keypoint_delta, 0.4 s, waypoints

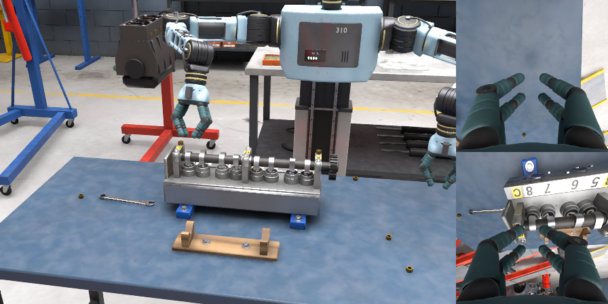R -109 510 1262, -12 92 -37, 96 0 -30, 22, tips 19 -19 131, 19 19 131, -19 19 131, -19 -19 131. L 563 615 1168, -1 100 -1, 91 0 -41, 22, tips 19 19 131, 19 -19 131, -19 -19 131, -19 18 131. Base. Camera 1516, 0 41 91, 100 1 0

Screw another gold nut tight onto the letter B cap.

R581509516549506494541506537t500500500i500500500m500499500r500500500 L501500500495499501504500498t500500500i500500500m500500500r500500500 B500500500
